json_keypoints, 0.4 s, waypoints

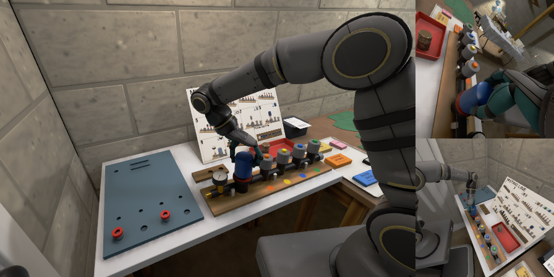R 359 174 943, 0 0 -100, -38 -92 0, 46, tips 13 10 104, 20 69 105, 5 68 105. Camera -81 320 1283, 86 -8 -50, -11 -99 -3
{"arm": {"points": [358.9, 174.4, 1063.4, 372.0, 204.5, 943.3, 346.6, 143.6, 943.4], "thumb": [12.5, 9.9, 104.4], "index": [20.2, 68.8, 105.2], "middle": [4.9, 68.3, 104.8]}}

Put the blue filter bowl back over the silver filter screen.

{"arm": {"points": [358.8, 173.5, 1063.3, 366.3, 209.2, 943.5, 351.1, 139.2, 943.1], "thumb": [12.5, 6.6, 104.5], "index": [19.4, 72.4, 105.2], "middle": [4.9, 71.9, 105.0]}}
